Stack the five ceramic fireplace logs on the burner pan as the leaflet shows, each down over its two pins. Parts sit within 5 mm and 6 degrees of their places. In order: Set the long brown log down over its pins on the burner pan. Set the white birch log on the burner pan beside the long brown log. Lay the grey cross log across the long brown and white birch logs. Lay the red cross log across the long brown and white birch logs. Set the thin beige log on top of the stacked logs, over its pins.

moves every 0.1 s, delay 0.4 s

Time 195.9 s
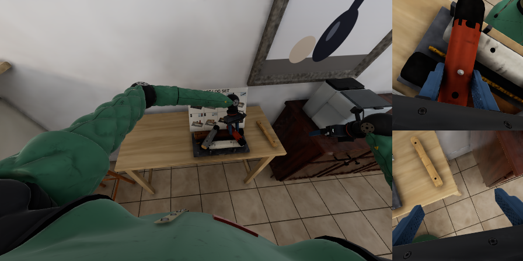C553 R658640350503588547600500495110e670632205 L564686386519589459409500458041e439597369 E509552

R494504508500500500460 L499483499
R489510518500499500460 L498470499
R485516527500497500460 L496460499
R482520534500495500479 L489455498500498500500
R478523539500494500500e490517543 L477454498500495500500
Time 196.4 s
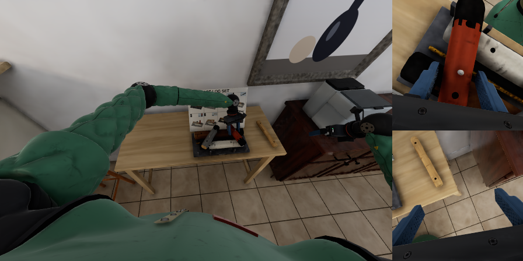C553 R658640350503588547600500495110e670632206 L564685386519589459409500458057e439596369 E509552

R476523541500493500500e486520546 L463462496500491500500e460480502
R476523541500493500500e484519546 L453472495499487500500e449484497
R477523540500493500500e483516544 L449480494499484499500e445490492
R478524541500493500500e481516545 L447483493499483499500e442492488
R478525542500493499500e479515545 L447485493499483500500
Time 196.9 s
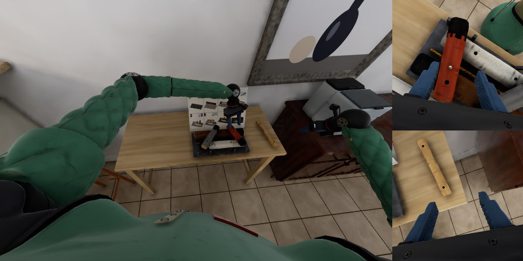C553 R650650366499589546600500501064e667637220 L559666385520589460411500455057e430586371 E509552

R478526540500493500500e478514544 L448486494499484500500
R480529538500493500500e477513541 L448486495500484500500
R481532535501493500500e477513537 L447486495500483500500
R485533527501494500500e479511530 L447485494499484500500
R490534518500496500500 L446485494499484500500
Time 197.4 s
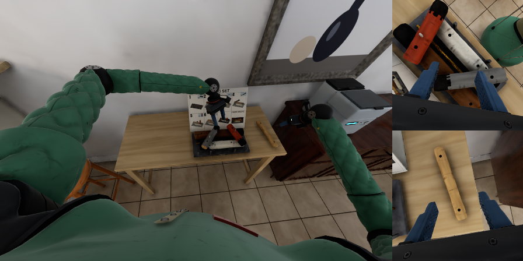C553 R638664388494589545599500515064e660645241 L534655382532589467427500432057e398577365 E509552

R494530510 L447485495500484500500
R497524503 L448485495500484500500
R498515500 L452485495500486499500
L457486496500490500500e466491471
L467489496500494500500e477492479
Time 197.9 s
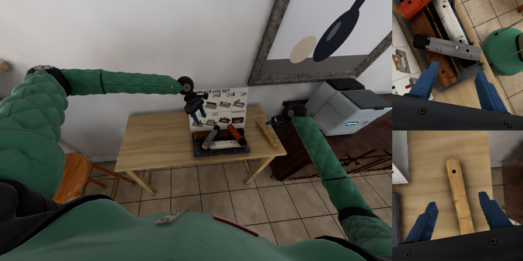C553 R630682405488589544597500526064e650651256 L506648379541589477452500413057e367571350 E509552

L476492497e486495486
L486495498
L495497499
hold
hold
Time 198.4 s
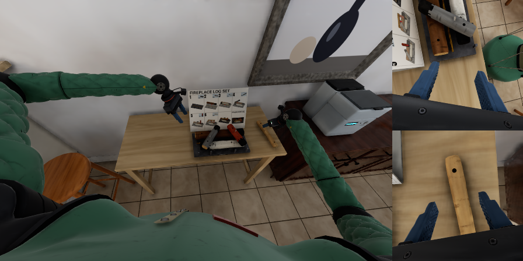C553 R629690407488589544597500526064e649652257 L483641377545588488472501404057e345565333 E509552

hold
hold
hold
R501499498
L501499498
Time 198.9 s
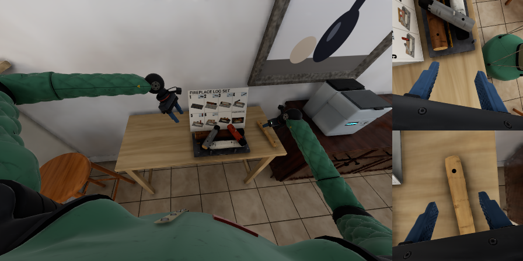C553 R629690407488589544597500526064e648652257 L479640377545588488473501404057e342565329 E509552

hold
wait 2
R501505494
R503513488
R504520486 L500498499
R503524488e493508494
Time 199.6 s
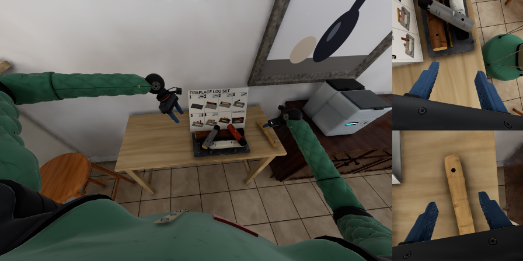C553 R630690406488589544597500526064e649652256 L479640376545588488472500404057e342565330 E509552

R502525492e490509498
R501522496
R500516498
R499510498
hold
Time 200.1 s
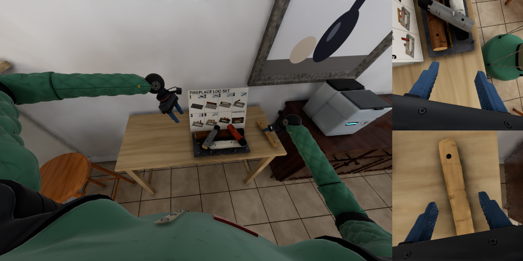C553 R631698402488589544597500526064e648654251 L479639376545588488473501404057e342565330 E509552

hold
R501498499500500500460
R501499499500500500460
R500499500500500500460 L500499499
R500499499500500500460
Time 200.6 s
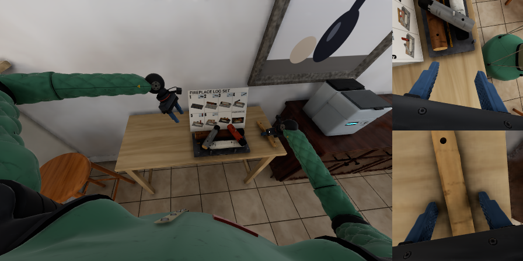C553 R631706401488589544597500526064e646656250 L479640376545588487472500404057e342565330 E509552

R500498499500500500465
hold
hold
hold
R499489499
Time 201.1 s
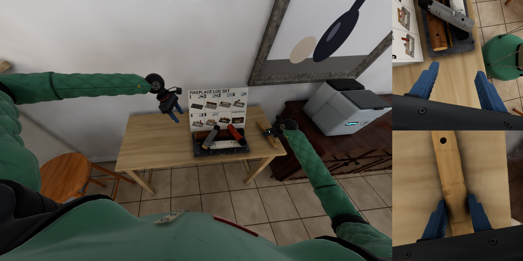C553 R631706401488589544597500526032e646656250 L479640377545588488473500404057e342565330 E509552

R497478498
R493467498501501500500
R487459496500502500500
R481455495500507500500e496501508
R477457495500512500500e489507509
R475463494500516500500e484510511
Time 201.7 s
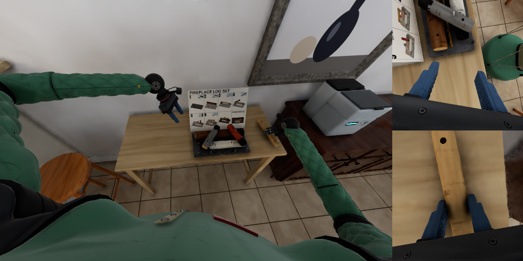C553 R630701401488589544597500526032e647655250 L479640376545588488472500404057e342565330 E509552

R476467494500518500500
R476472494500518500500
R475474494500518500500
R473475493500518500500e480509518
R471478493500518500500e492499520
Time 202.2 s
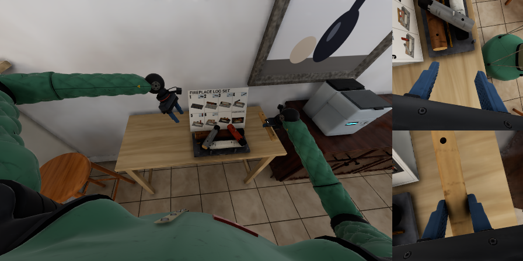C553 R620679398497589545600500506032e646656251 L479640377545588488473500404057e342565330 E509552

R469481492500518500500e503491523
R469483491500518500500e507487525
R468487491500518500500e504488527
R467489491500518500500e501488529
R467492491500518500500e498489530
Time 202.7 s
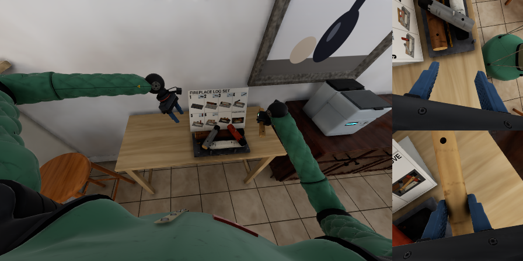C553 R605667395513589544596500472032e638660257 L479640377545588487472500404057e343565330 E509552

R465492490500518501500e495489532
R465495490500518501500e492490532
R464497490500519500500e489490533
R465497490500518500500e487490533
R465498490500518501500e487489534
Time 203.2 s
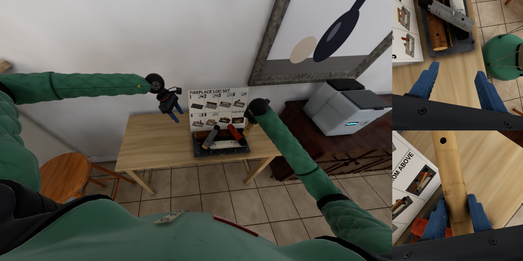C553 R587661390527589537581499442032e641653270 L479640376545588487472500404057e343565329 E509552

R470499491500515501500e496481535
R475498493500512501500e509465539
R477498493500512501500e513453544
R473500491500514501500e507449549
R466503490499515501500e496452550
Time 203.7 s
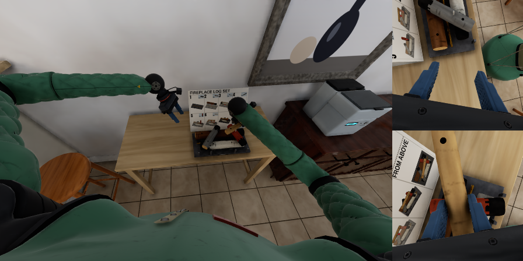C553 R568661385538589526557500418032e636648285 L479640376545588487473500404057e343564329 E509552

R466509490499513501500e487464543
R470515492500509501500e485477531
R480519494500504501500e488484522
R491517496e494486515
R498510497e497491508
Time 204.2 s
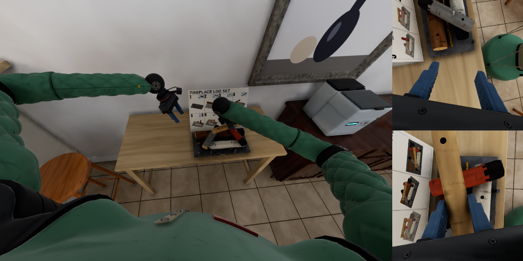C553 R553662381543589516535500406032e639626308 L479640376545588487472500404057e343565329 E509552

Re497497504
R500499499
hold
hold
hold
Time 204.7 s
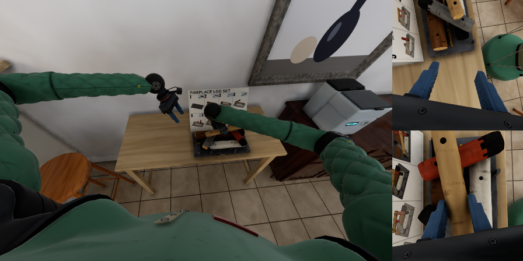C553 R546671378544589514530500405032e637617317 L480640376545588488473500404057e343565329 E509552

R501501498e498496504
R502504498e498493506
R502506499e498492507
R501506499e497492507
R500506499e497493507
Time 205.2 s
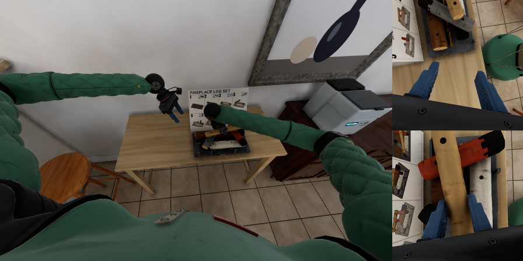C553 R545671378543589514530500405032e636617318 L479640376545588488473501404057e343564329 E509552

R500507499e496493507
R500507499e496492508
R501505499e496492507
R501504498e496497505
R501502499
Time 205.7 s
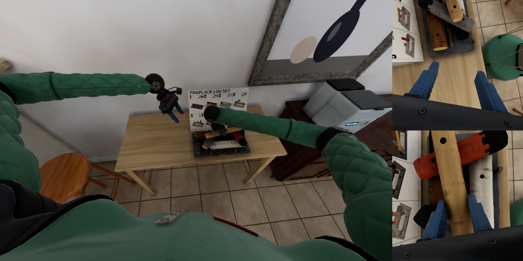C553 R546675378543589514530500405032e637612320 L479640376545588488472500404057e343564329 E509552

hold
hold
hold
R501499499500500500516
hold
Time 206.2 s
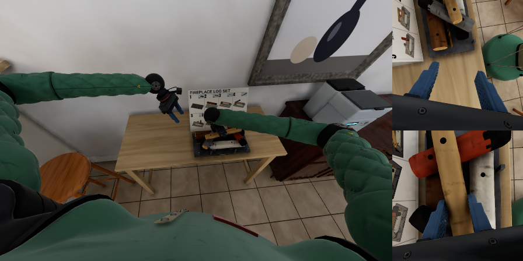C553 R546678378543589513530500405032e637609322 L479639376545588488473501404057e343564329 E509552

hold
hold
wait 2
R500497499
R500488499
R501477499e499490506
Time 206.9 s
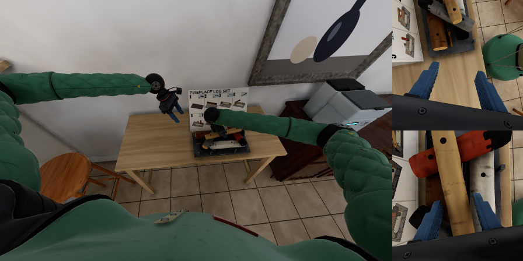C553 R546678378543589513530500405048e637609322 L479640376545588487473500404057e343564329 E509552

R501464498e502470514
R500455498e503461517
R499448499e502450520
R498446498500501500540e501439522
R499451498500501500540e499445518
R499457498500500500540e498451514
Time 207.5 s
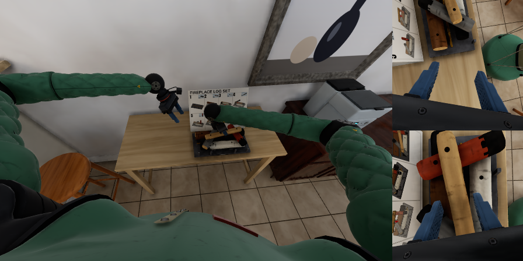C553 R546670378543589514530500405048e638603324 L479640376545588487472500404057e343564329 E509552

R499467498499500500540e496466510
R500475499500500500539e497472507
R501487499e496484505
R501495499
hold
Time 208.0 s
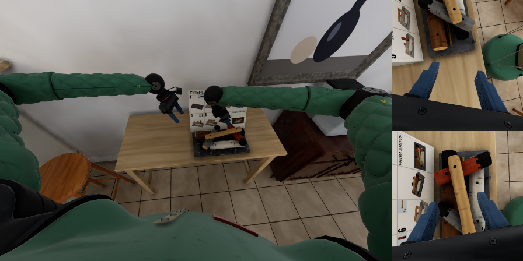C553 R545644378543589514530500404071e640575333 L479640376545588487473500404057e343564329 E509552

hold
hold
hold
hold
R501499499
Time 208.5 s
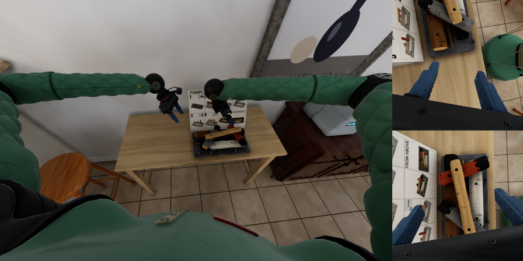C553 R544638378544589514530500404110e640567334 L479639376545588487473500404057e343564329 E509552

hold
hold
hold
hold
hold
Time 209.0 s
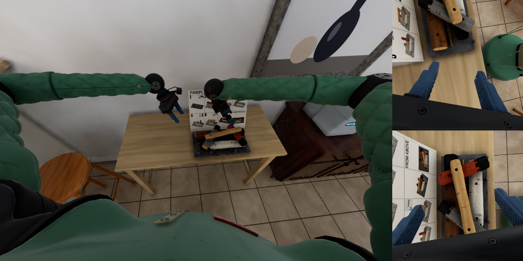C553 R544638378544589514530500404110e640567334 L479639376545588488473501404057e343564329 E509552

hold
hold
hold
hold
hold
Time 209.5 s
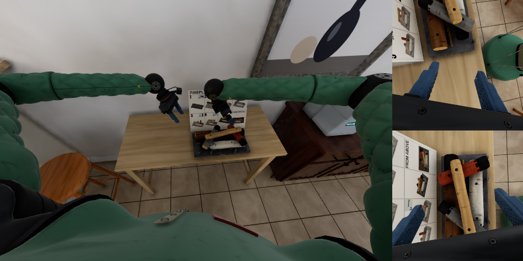C553 R544638378544589514530500404110e640567334 L479639376545588488473501404057e343564329 E509552

done
